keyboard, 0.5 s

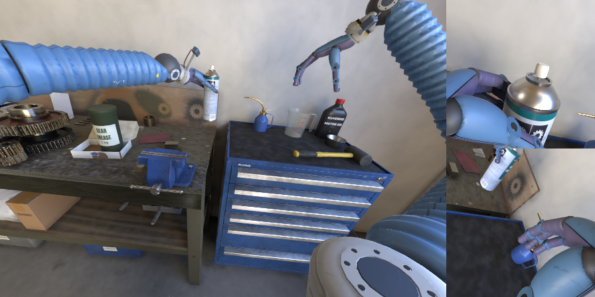R 334 47 597, 0 100 0, -67 0 74, 116, tips 15 -27 139, 23 111 142, 6 111 142, -11 111 137. L -38 109 749, 80 47 38, 33 18 -93, 68, tips 15 -2 145, 23 -85 143, 5 -85 143, -11 -83 138. Camera 348, 5 49 87, 100 -9 0

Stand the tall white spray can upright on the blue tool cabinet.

L> d116 f13 s4 e1 x16
